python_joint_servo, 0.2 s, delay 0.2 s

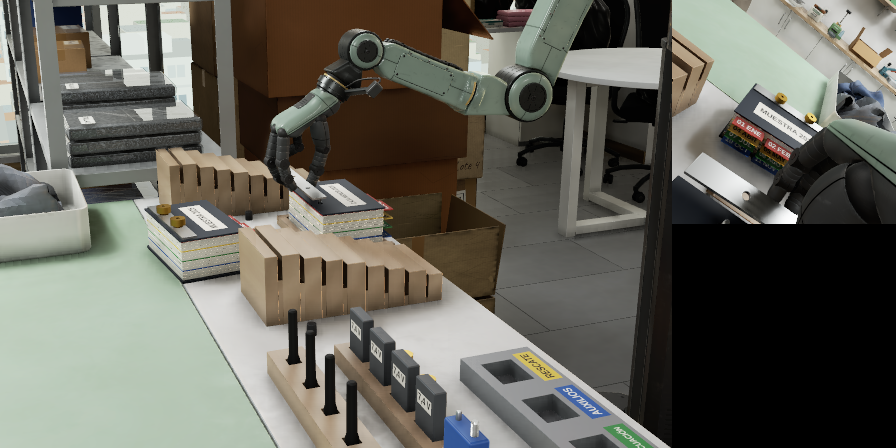R joints -26 18 96 2 -75 -3, 621 290 122, 2 1 -100, 87 49 2, 22, tips 19 35 148, 31 75 150, 8 76 150, -13 51 68. Torso joints 710. Base. Camera 286 1945 583, 15 -94 -31, -99 -16 -1
arm.servo_j([-0.446, 0.306, 1.673, 0.041, -1.313, -0.058])
arm.gripper.move(0.022)
arm.move_thumb(0.019, 0.035, 0.148)
arm.move_index(0.031, 0.075, 0.150)
arm.move_middle(0.008, 0.076, 0.150)
arm.move_ring(-0.013, 0.051, 0.068)
torso.move(0.710)
base.move(0.000, 0.000, 0.000)

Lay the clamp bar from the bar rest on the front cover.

arm.servo_j([-0.448, 0.302, 1.681, 0.038, -1.325, -0.053])
arm.gripper.move(0.007)
arm.move_thumb(0.020, 0.045, 0.146)
arm.move_index(0.030, 0.070, 0.149)
arm.move_middle(0.008, 0.071, 0.148)
arm.move_ring(-0.013, 0.052, 0.067)
